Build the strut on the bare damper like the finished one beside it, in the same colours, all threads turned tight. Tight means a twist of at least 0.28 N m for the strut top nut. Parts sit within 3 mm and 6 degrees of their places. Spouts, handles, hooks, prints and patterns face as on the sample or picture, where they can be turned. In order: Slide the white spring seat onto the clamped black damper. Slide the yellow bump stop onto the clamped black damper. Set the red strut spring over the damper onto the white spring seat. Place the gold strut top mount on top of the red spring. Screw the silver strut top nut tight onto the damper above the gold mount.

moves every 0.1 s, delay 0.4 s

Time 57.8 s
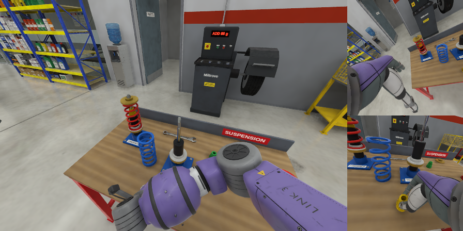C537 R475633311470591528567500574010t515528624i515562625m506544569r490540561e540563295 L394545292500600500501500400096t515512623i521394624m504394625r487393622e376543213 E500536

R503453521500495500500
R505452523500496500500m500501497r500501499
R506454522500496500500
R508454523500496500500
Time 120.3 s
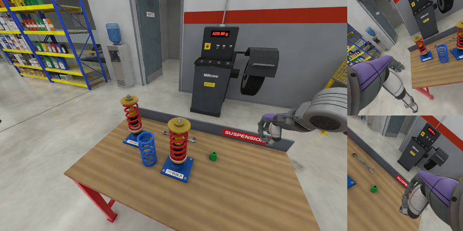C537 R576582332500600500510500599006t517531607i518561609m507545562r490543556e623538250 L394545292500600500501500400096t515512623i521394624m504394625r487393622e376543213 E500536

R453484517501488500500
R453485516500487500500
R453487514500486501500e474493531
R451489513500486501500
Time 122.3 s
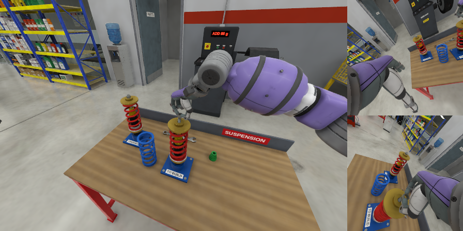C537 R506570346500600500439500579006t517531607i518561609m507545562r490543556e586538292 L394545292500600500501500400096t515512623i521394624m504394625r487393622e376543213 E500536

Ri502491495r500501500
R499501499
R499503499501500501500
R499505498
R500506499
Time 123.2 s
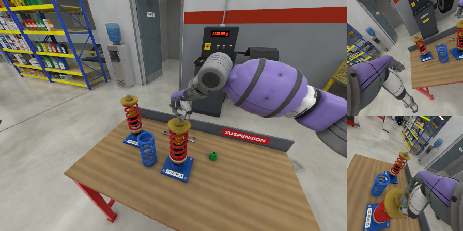C537 R506572346499600501439499579006t518531607i518560609m507545562r490543556e587539292 L394545292500600500501500400096t515512623i521394624m504394625r487393622e376543213 E500536

R500504500500509500500
R500502500500525500500
R500500499500536500500
R500500499500540500500
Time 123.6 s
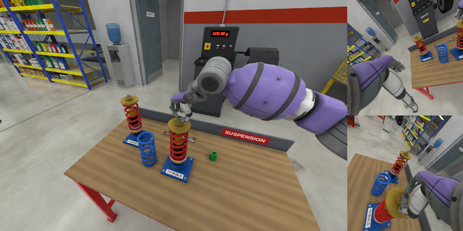C537 R506574346499600501439499579006t518531607i518560609m507545562r490543556e587540291 L394545292500600500501500400096t515512623i521394624m504394625r487393622e376543213 E500536

R500500499500541500500
R500500499500541499500
R500500499500541499500e467492512
R500500499500540499500e465480511
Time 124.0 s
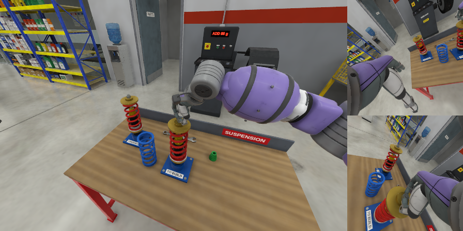C537 R506575346499600501473499596006t517531607i518561609m507545562r490543556e582539294 L394545292500600500501500400096t515512623i521394624m504394625r487393622e376543213 E500536

R500500499500541500500e466468508
R500500499500541500500e462466506
R500499499500531499500e471473502
R500499499500515499500
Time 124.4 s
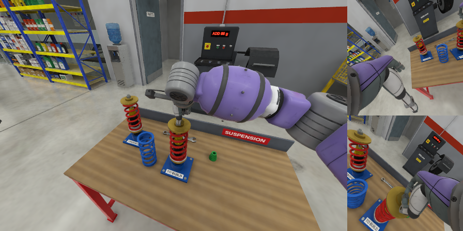C537 R506575346500600501532499595006t517531607i518561609m507545562r490543556e568535299 L394545292500600500501500400096t515512623i521394624m504394625r487393622e376543213 E500536

R500499500500504500500e496490499
Re498491499
hold
hold
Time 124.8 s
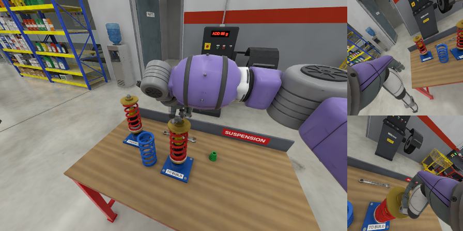C537 R506575345501600501574498568006t517531607i518561609m507545562r490543556e557524300 L394545292500600500501500400096t515512623i521394624m504394625r487393622e376543213 E500536

hold
hold
hold
hold
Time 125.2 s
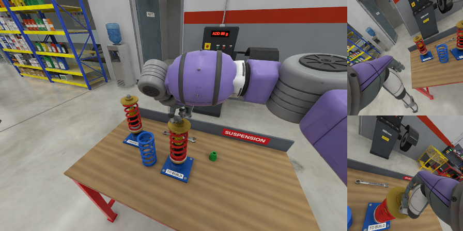C537 R506575345501600501575498567006t517531607i518561609m507545562r490543556e556522300 L394545292500600500501500400096t515512623i521394624m504394625r487393622e376543213 E500536

hold
R499499499
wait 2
Rt500502499i501495498
Rt500499500i500499500e499493499
Ri500501500
Rt500498500i500502500
R500499500t500497500i500502499
Rt500497500i500502499
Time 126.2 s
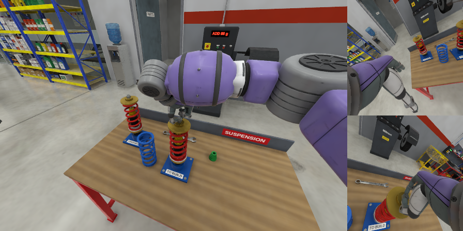C537 R506575345501600501575499567007t517531607i518561609m507545562r490543556e556521300 L394545292500600500501500400096t515512623i521394624m504394625r487393622e376543213 E500536

Rt499492500i498509499m500499504r500498504
Rt498488501i498513499m500499506r500497506
Rt497486506i497516504m500501507r500497507
Rt497485512i498517512m500500506r500499505
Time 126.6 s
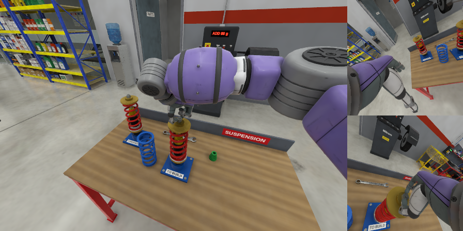C537 R506574345501600501574499567011t517528607i518564609m507545562r490543556e556520300 L394545292500600500501500400096t515512623i521394624m504394625r487393622e376543213 E500536

Rt500488515i499514515m500500505r500500504
Rt501493510i500508510m500499504
Rt501497504r500500502
hold
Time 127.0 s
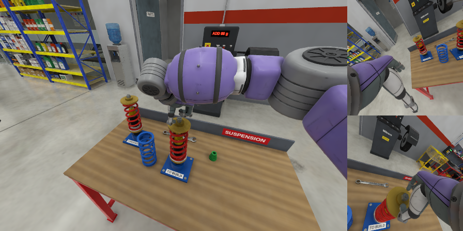C537 R506574345501600501574499567035t515513613i515582614m507545570r490540563e556520300 L394545292500600500501500400096t515512623i521394624m504394625r487393622e376543213 E500536

R500497500500499500500t500498500
R500492500500497500500m500500501e501489498
R500488499500494500500e504486496
R499487498500492500500
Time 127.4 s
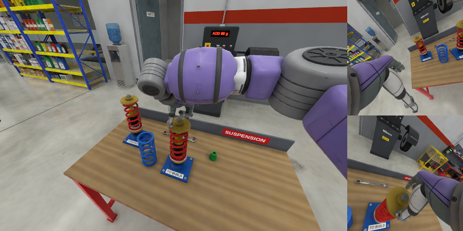C537 R506574345501600501574499567046t515506623i515590624m507544574r490540566e556520300 L394545292500600500501500400096t515512623i521394624m504394625r487393622e376543213 E500536

R498490496499489501500
R497494494499486501500
R495497493500484500500
R495499492500484500500
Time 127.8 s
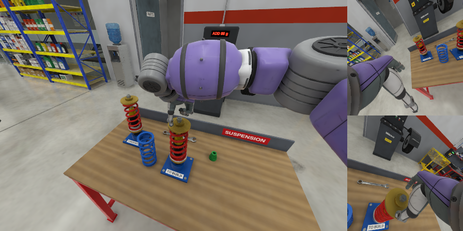C537 R506571345501600501569498572048t516504623i515590624m507544574r490540566e558516299 L394545292500600500501500400096t515512623i521394624m504394625r487393622e376543213 E500536

R496501493499487500500
R498504495499491501500
R498506497500494501500
R499507499
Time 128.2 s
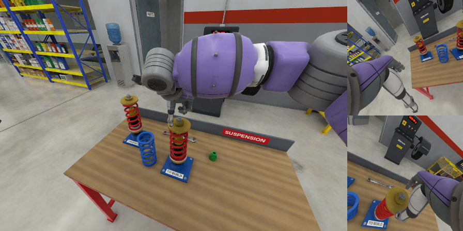C537 R504569342500600501551499586048t516504623i515590624m507544574r490540566e563514297 L394545292500600500501500400096t515512623i521394624m504394625r487393622e376543213 E500536

R501506496
R503504488
R503501484
R502500485
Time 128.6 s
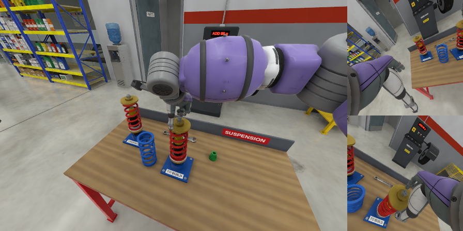C537 R503571340500600500543500590048t516504623i515590624m507544574r490540566e565515297 L394545292500600500501500400096t515512623i521394624m504394625r487393622e376543213 E500536

R499500489i500495501
R494500492i500494501
R490500496i501494501
R488500499i501493501
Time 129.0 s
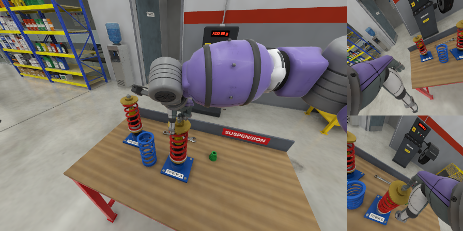C537 R504572335500600500543500590050t516504623i515594623m507544574r490540566e567515297 L394545292500600500501500400096t515512623i521394624m504394625r487393622e376543213 E500536

R486500503i503494501
R485500507
R487501511i504501500
R494501512i502504500
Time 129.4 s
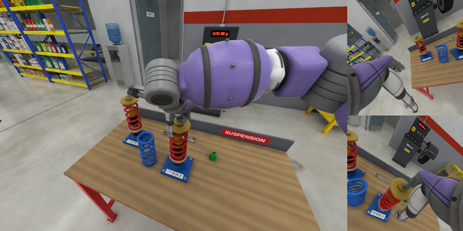C536 R502572333500600500544500590048t516504623i512590624m507544574r490540566e565515297 L394545292500600500501500400096t515512623i521394624m504394625r487393622e375543213 E500536

R501500509i501505499
R506500506i499504500
R509500504
R512500501i497505500
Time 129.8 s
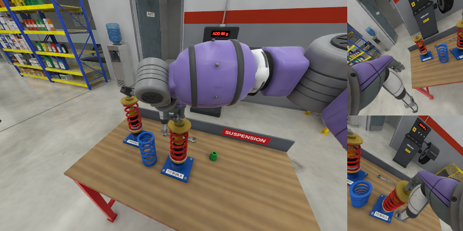C537 R498572336500600500543500590046t516504623i516585624m507544574r490540566e561516298 L394545292500600500501500400096t515512623i521394624m504394625r487393622e376543213 E500536

R514500497i497504499
R514500493i497502499
R511500490i496498499
R505500489i497495500
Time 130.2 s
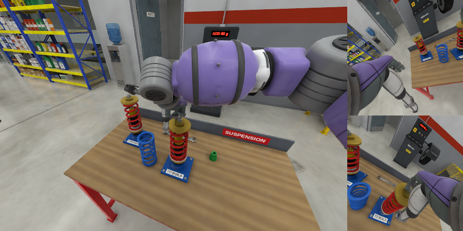C537 R500572338499600500542500591047t516504623i517589625m507544574r490540566e564516298 L394545292500600500501500400096t515512623i521394624m504394625r487393622e376543213 E500536

R499500491i499494500
R495500493i500494501
R491500496t499500500i501495501
R489500499
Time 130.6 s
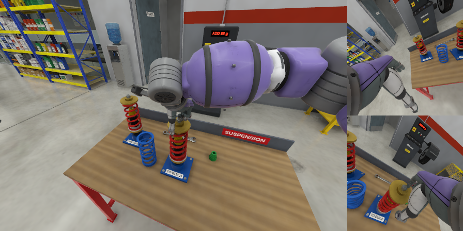C537 R504572335500600500543500591050t516504623i513594623m507544574r490540566e567516297 L394545292500600500501500400096t515512623i521394624m504394625r487393622e376543213 E500536

R487500503i503496501
R485500507i503496501
R485500511i503499500
R493501512i503504500
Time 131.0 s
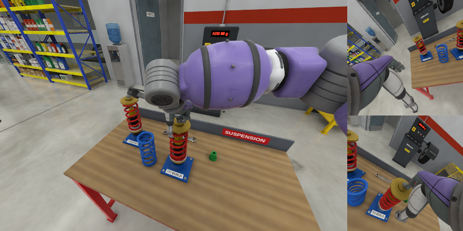C536 R502572333500600500544500590048t515504623i512590624m507544574r490540566e565515297 L394545292500600500501500400096t515512623i521394624m504394625r487393622e375543213 E500536

R501500510i502505500
R506500506i500504500
R509500503500500500500
R512500501i498504499
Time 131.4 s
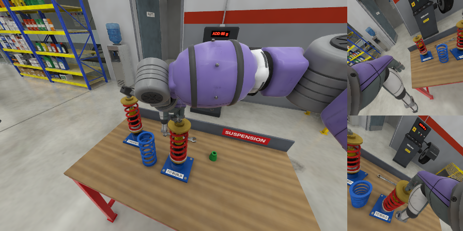C537 R498572336500600500543500590045t515504623i515585624m507544574r490540566e561516298 L394545292500600500501500400096t515512623i521394624m504394625r487393622e376543213 E500536

R514500498i497505499
R515500494
R511500492
R505500494i497495500
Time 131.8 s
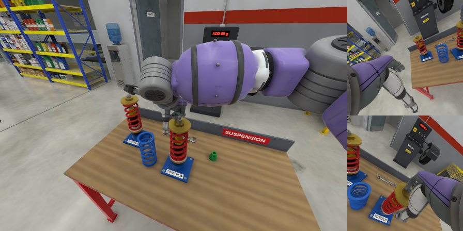C537 R500572338500600500542500591046t515504623i518587624m507544574r490540566e564516298 L394545292500600500501500400096t515512623i521394624m504394625r487393622e376543213 E500536

Rt501500500i498494501
Ri499493501
Ri500493501
hold
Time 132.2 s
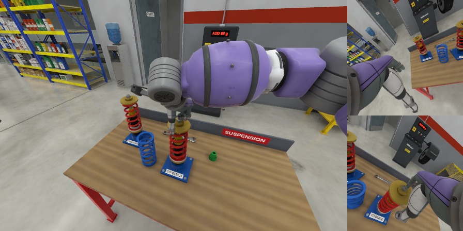C537 R504572336500600500543500590050t514504623i514594623m507544574r490540566e567516297 L394545292500600500501500400096t515512623i521394624m504394625r487393622e376543213 E500536

Ri501494501
Ri502494501
Ri502494501
Ri502494500
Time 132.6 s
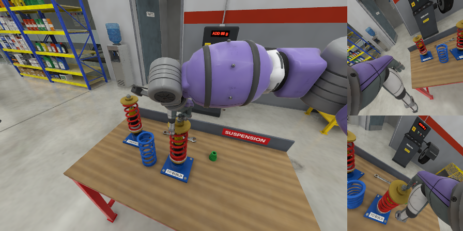C537 R504572336500600500543500590048t516504623i513591624m507544574r490540566e567516297 L394545292500600500501500400096t515512623i521394624m504394625r487393622e376543213 E500536

R499500497i502493500
R500500493
R497500491
R494500493
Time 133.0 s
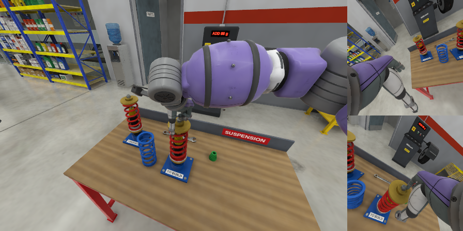C537 R504572336500600500543500590048t516504623i514590624m507544574r490540566e567516297 L394545292500600500501500400096t515512623i521394624m504394625r487393622e376543213 E500536

R490500496i502496500
R488500499i502498500
R487500503
R488500508i502504501
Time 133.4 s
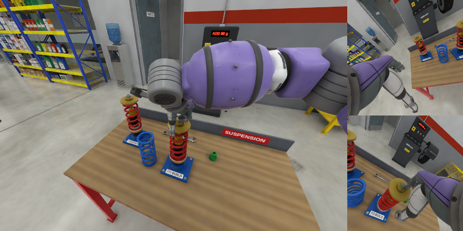C537 R504572334500600500543500590046t516504623i515587624m507544574r490540566e567516297 L394545292500600500501500400096t515512623i521394624m504394625r487393622e376543213 E500536

R492500510i501505501
R497500510i499505500
R502500508i499506499
R505500506i498504499
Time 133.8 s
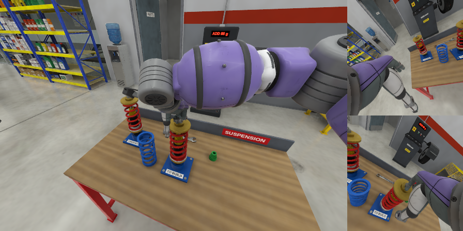C537 R499572334500600500543500590045t516504623i516584624m507544574r490540566e562516298 L394545292500600500501500400096t515512623i521394624m504394625r487393622e376543213 E500536

R509500504
R512500501i498504500
R514500497i497505500
R515500493i497504499
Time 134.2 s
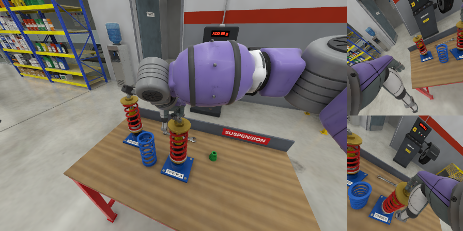C537 R498572338500600500543500590046t515504623i516587624m507544574r490540566e561516298 L394545292500600500501500400096t515512623i521394624m504394625r487393622e376543213 E500536

R512500489
R505499488i497495500
R499499491i498493501
R494500494i499493501
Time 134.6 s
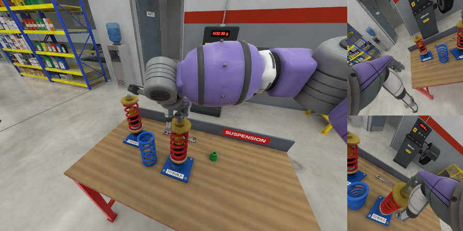C537 R503572337500600500542500591050t516504623i516596624m507544574r490540566e566516297 L394545292500600500501500400096t515512623i521394624m504394625r487393622e376543213 E500536

R491501497i500495501
R489500499t499500500
R487500503i502496500
R485500507i503495500
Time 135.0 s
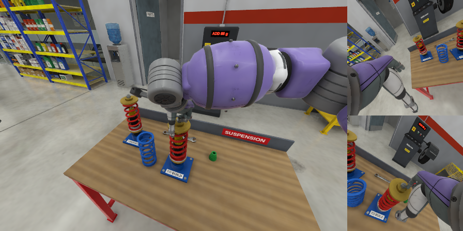C537 R503572334500600500543500590048t515504623i513591624m507544574r490540566e567516297 L394545292500600500501500400096t515512623i521394624m504394625r487393622e376543213 E500536

R484500511
R484500513i504496501
R486500514t501500500i505497501
R489501514
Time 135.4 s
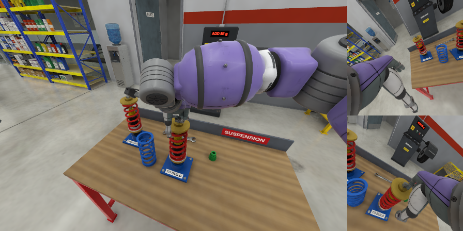C536 R501572334501600499546500589047t515504623i512590623m507544574r490540566e562516298 L394545292499600500501500400096t515512623i521394624m504394625r487393622e375543213 E500536

R492501513i505501500
R496502510i506504500
R498502506i506507501
R500502501i506510501
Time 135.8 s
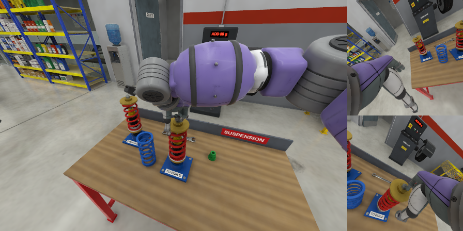C536 R501572337502600499549500587044t515504623i512583624m507544574r490540566e561516299 L394545292499600500501500400096t515512623i521394624m504394625r487393622e375543214 E500536

R500501498i507512501
R500501496i507512500
R497501495i506512500e501497499
R493501496i505510499e496497500
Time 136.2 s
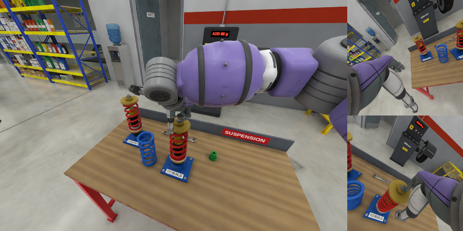C536 R504572336501600500546500589043t516504623i514582624m507544574r490540566e565516298 L394545292500600500501500400096t515512623i521394624m504394625r487393622e375543213 E500536

R489500498e494498501
R486501501i503505499
R484500506
R484500509i506500501
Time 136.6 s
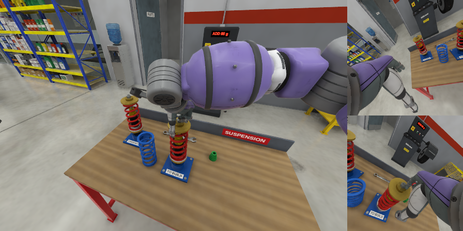C536 R504572333500600500544500590048t516504623i517591624m507544574r490540566e566515297 L394545292500600500501500400096t515512623i521394624m504394625r487393622e375543213 E500536

R485500509i509499501
Ri509499501
Ri510499501
Ri510498502
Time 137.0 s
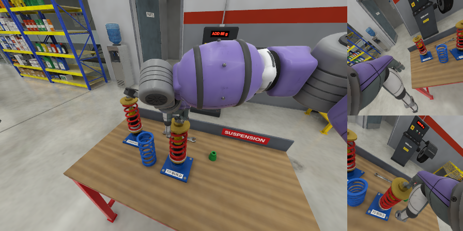C536 R501572334501600499547500588049t516505623i512594623m507544574r490540566e562515298 L394545292499600500501500400096t515512623i521394624m504394625r487393622e375543214 E500536

Ri511498502
R492500504i511497502
R500500500i512496501
R500501499i512496501
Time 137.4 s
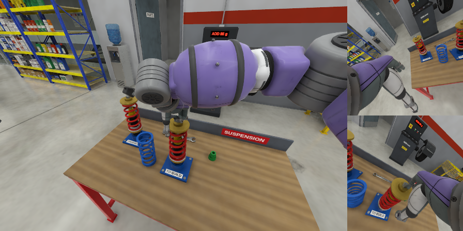C536 R501572334502600499549500587048t516505623i512592623m507544574r490540566e560515299 L394545292499600500501500400096t515512623i521394624m504394625r487393622e375543214 E500536

R493501501i511496501
R486501504i509496501
R482501508i509495501
R482501511
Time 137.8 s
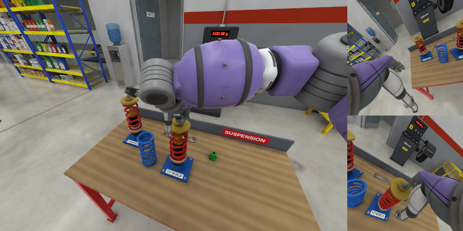C537 R503572333501600500547500588048t516504623i515591624m507544574r490540566e564515297 L394545292500600500501500400096t515512623i521394624m504394625r487393622e375543213 E500536

R484500513i513494501
R486501514
R489501515i513497501
R492502512i514500501
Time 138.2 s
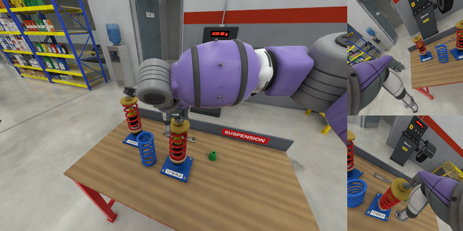C536 R501572335502600500548500588047t516504623i512590624m507544574r490540566e561515299 L394545292499600500501500400096t515512623i521394624m504394625r487393622e375543214 E500536

R495502509
R499504503i515500501
R506505495i506496501
R509501491i500498501
